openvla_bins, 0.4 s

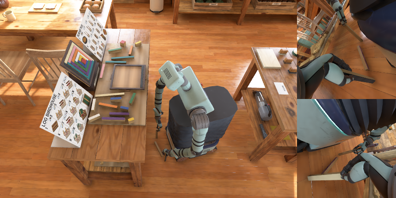R 96 307 2088, -26 74 62, 44 67 -60, 0, tips 9 33 104, 17 35 101, 3 52 107. L 166 531 1959, -6 67 74, 75 52 -41, 9, tips 13 -27 104, 18 -48 105, 4 -49 105. Base. Camera 2048, -1 -60 -80

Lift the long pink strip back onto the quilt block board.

128 128 128 128 128 128 0 128 128 128 128 128 128 128 128 128 125 124 131 129 155 167 0 128 128 128 128 128 128 128 128 128 128 128 128
